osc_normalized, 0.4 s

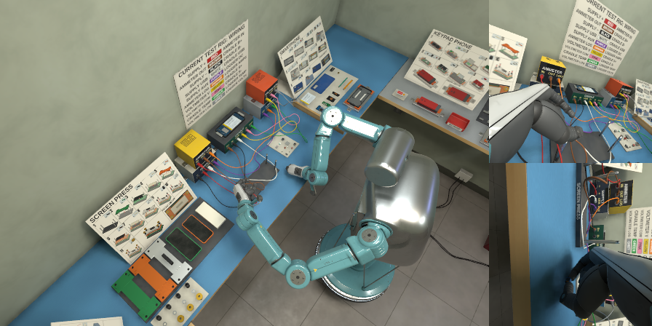R 498 -114 4, 10 -66 -74, 99 12 2, 0, tips 18 35 106, 19 55 108, 7 44 65. L 643 139 169, -17 -87 -47, -98 20 0, 11, tips 15 -28 125, 15 -66 125, 6 -43 74. Base. Camera 377 802 1474, 22 -49 -85, -92 -40 -1

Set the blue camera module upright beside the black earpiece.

[-0.001, 0.000, 0.036, 0.000, 0.000, 0.000, 1.00, -0.003, -0.003, 0.008, -0.006, 0.006, 0.005, 0.000, 0.003, 0.007, 0.000, 0.000, 0.000, 0.000, 0.000, 0.000, 0.77, 0.000, 0.000, 0.000, 0.000, 0.000, 0.000, 0.000, 0.000, 0.000, 0.000, 0.000, 0.000]
